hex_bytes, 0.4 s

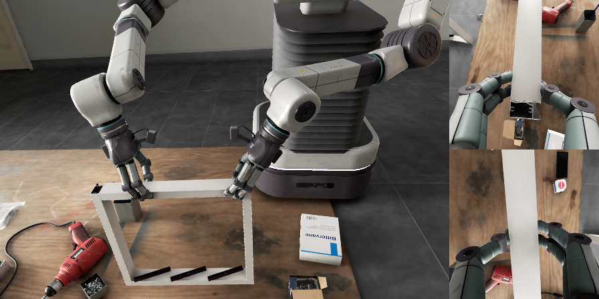R -213 433 545, 28 95 -13, -5 -12 -99, 27, tips 0 -21 143, 12 24 146, -12 23 146. L -11 436 536, -58 81 -8, 2 12 99, 27, tips 0 23 142, 12 -22 146, -12 -20 146. Camera 838, -4 53 85, 100 7 0

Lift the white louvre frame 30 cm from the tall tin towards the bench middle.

82D4887957817C9990E66800800800800800800800800800828A2B7C270E82A95AE81800800800800800800800800800
